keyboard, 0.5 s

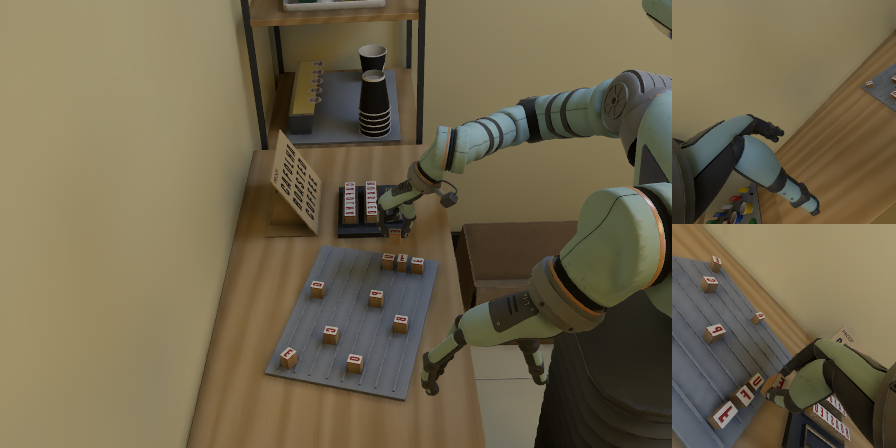R 64 816 1002, 0 100 -1, -99 0 12, 8, tips 13 24 104, 13 52 105, 5 37 53. L 111 512 410, 0 100 0, 100 0 -3, 81, tips 13 10 103, 18 -89 104, 3 -89 105. Base. Camera 903, -4 62 79, 100 6 0

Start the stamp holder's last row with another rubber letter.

R> d8 f1 w112 q5 x8 L> w1
